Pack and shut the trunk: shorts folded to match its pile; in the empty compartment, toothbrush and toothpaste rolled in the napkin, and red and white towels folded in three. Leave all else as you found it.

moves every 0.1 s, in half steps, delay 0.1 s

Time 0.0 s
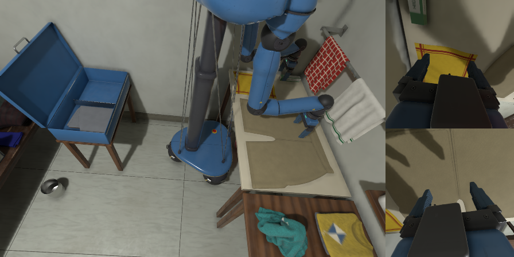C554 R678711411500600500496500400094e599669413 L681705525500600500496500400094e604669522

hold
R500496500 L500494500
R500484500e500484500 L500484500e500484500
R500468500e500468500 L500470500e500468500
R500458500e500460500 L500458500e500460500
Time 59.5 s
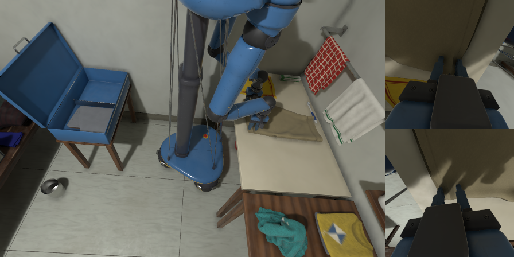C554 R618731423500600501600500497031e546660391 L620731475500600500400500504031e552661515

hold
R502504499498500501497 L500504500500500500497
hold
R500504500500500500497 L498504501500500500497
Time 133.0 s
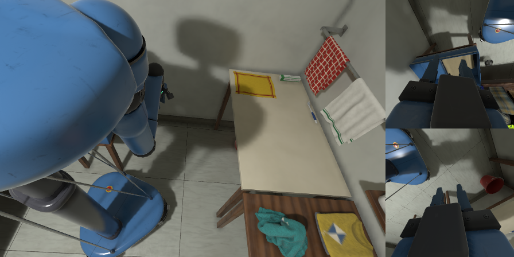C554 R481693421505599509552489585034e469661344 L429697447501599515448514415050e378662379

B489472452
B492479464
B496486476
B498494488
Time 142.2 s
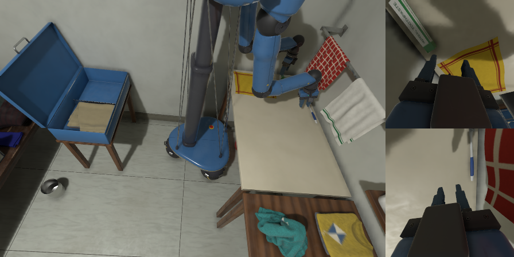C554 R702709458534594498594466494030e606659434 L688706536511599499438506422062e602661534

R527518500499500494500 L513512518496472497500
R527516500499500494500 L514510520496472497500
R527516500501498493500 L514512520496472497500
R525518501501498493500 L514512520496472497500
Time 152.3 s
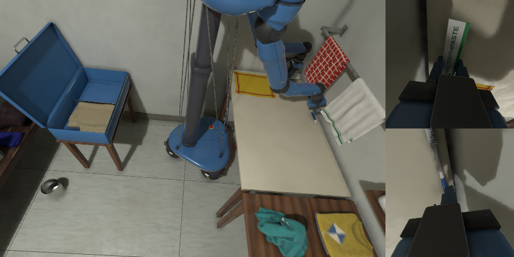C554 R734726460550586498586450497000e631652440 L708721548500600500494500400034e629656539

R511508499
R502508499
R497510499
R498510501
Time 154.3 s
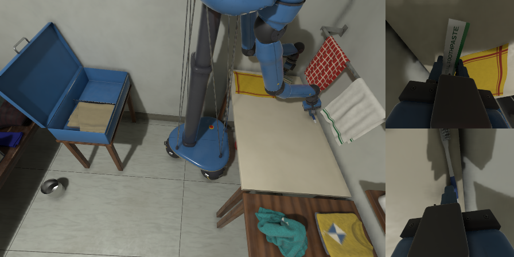C554 R726729459550586498586450496000e623657438 L688717536500600500438500421034e609665534

R485500501 L454500489500530500500
R485502501 L454500489500532500500
R485498501 L456500488500532500500
R484498499 L456500488500530500500
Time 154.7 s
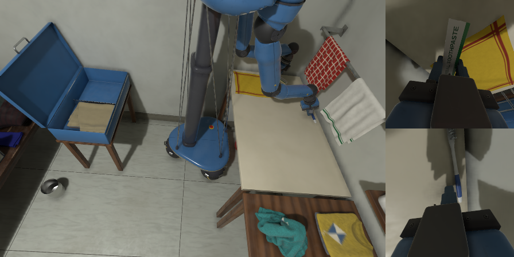C554 R722729460550586498586450497000e618660438 L676717534501600500419501441034e597668533

R484500499 L454500489500530500500
R485500501 L454500489498530501500
R485500501 L454500489499530503500
R485498501 L454502489501530502500
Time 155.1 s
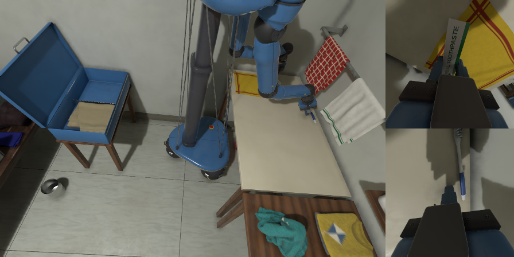C554 R719729460550586498586450497000e615662437 L666717531500600500408500462034e587669533

R482500500 L452502493500528500500
R480500501 L451502495500524500500
R480500501 L450502498500522500500
R480500501 L450502498500522500500
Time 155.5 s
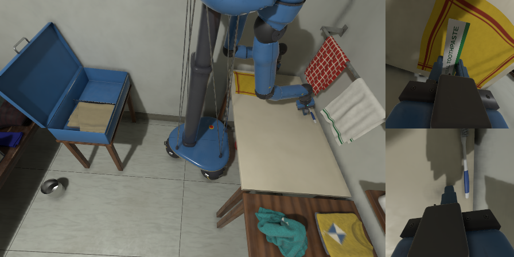C554 R715729460550586498586450497000e611663436 L655718530500600500402500481034e576670533

R480500501 L449502496500522500500
R480498501 L449502496500522500500
R480500501 L450504498500522500500
R482500500 L454504498500520500500
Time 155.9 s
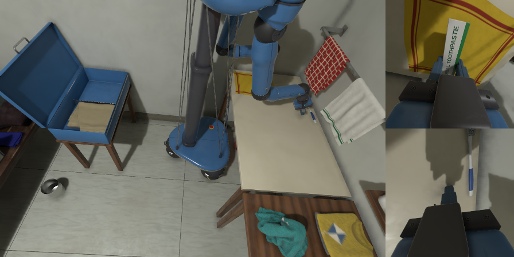C554 R711729460550586498586450497000e606665435 L644719529500600500400500498034e564668534

R488500499 L472500498500512500500
R496500500
L500500500
hold
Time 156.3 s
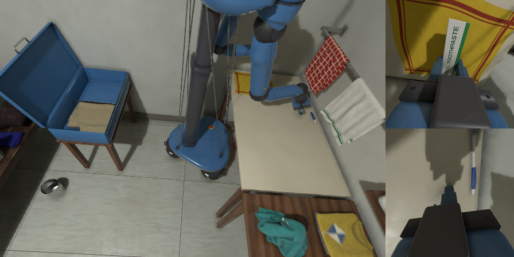C554 R709729460550586498586450497000e605665435 L640719529500600500400500504034e561667534

hold
hold
R500498500
hold
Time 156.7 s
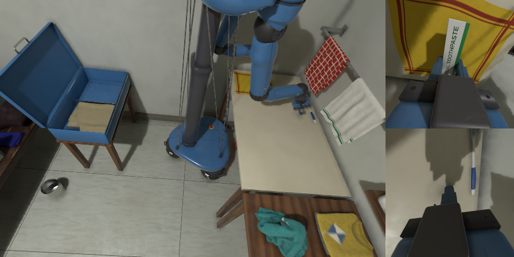C554 R709729460550586498586450497000e605665435 L640719529500600500400500503034e561667534

hold
hold
R526494503499500498500 L500504500
R549488505 L498508501
R555486504498500496500 L498508501
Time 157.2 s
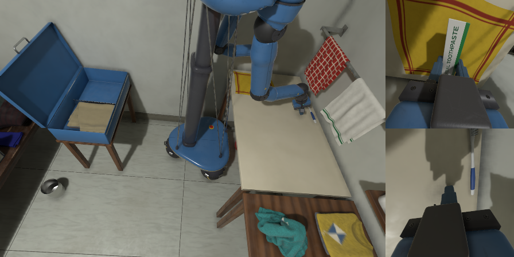C554 R713728461551586498586449497000e610664436 L640720529500600500400500503034e561667534

R555488502500500496500 L500508500
R555486502500498496500 L500508500
R553486503 L497508499
R541494502499500498500 L497510499
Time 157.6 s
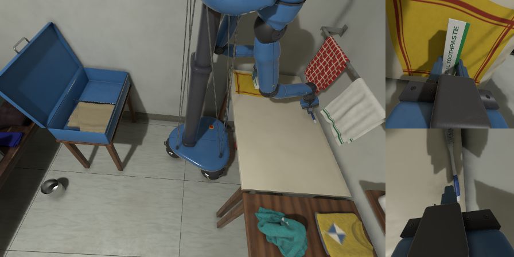C554 R726725461553584498584446498000e621658439 L640722529500600500400500503034e560667534

R531500500 L498510501
R526504498 L498510501
R526504498 L497510499
R527504500 L497510499
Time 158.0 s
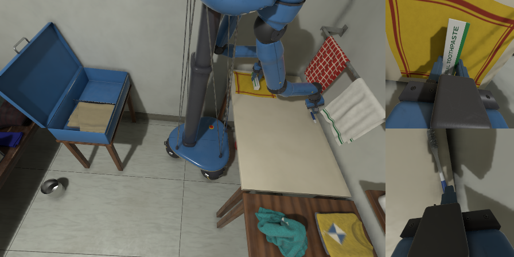C554 R733726461554584498584446498000e629654440 L640725529500600500400500503034e560667534

R525504501 L498510501
R515506499 L500508500
R504510498 L500506500
R497512499 L500504500
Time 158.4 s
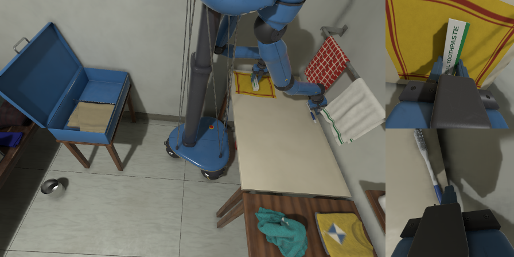C554 R737727461554584498584446498000e634650441 L640727529500600500400500503034e560667534

R500510500 L499504498
R500510500 L499504498
R500510500 L500504500
hold
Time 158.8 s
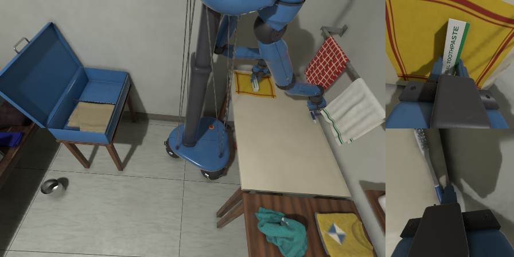C554 R737730461554584498584446498000e635649442 L640728529500600500400500503034e560667534

L500500500
hold
hold
R487500500 L498498501500500500518
R474500502 L500496500
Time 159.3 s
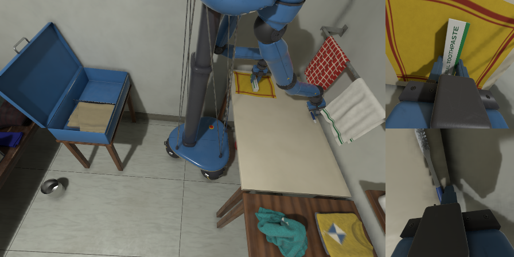C554 R737730461554584498584446498000e634650441 L640728529500600500400500503034e560667534

R468500503 L500494500
R470500502 L500492500
R469502500501500506500 L498486501
R469504500502500513500 L500478500
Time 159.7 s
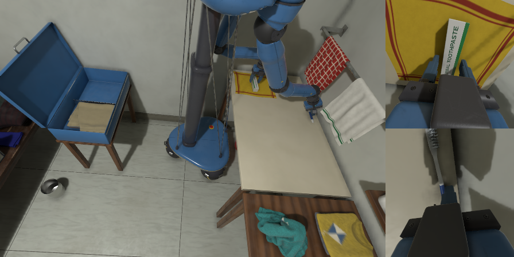C554 R731730461554584498584446498000e627655440 L640727529500600500400500503052e560667534

R471504501500500513500 L500474500
R471504501500500513500 L500474500
R470502502500500513500 L500472500
R469502500501500515500 L500472500
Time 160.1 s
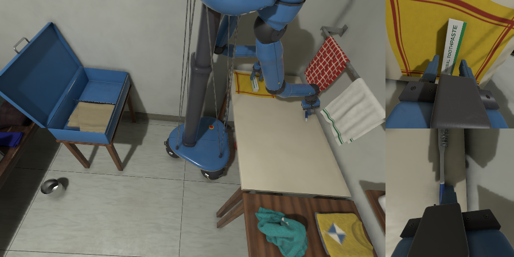C554 R725730462546589498589454497000e624657439 L639722529500600500400500503052e560667534

R469504500502500517500 L507476501
R471502501500500518500 L515478504
R474502502500500518500 L521478505
R474502502500500518500 L521480505
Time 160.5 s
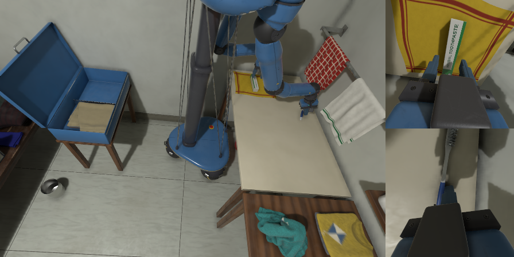C554 R717731462533594499594467497000e623657439 L642716530500600500400500503052e563668534

R473502500500500518500 L519480506
R476500501502500517500 L516480505
R484500499501500511500 L510486502
hold
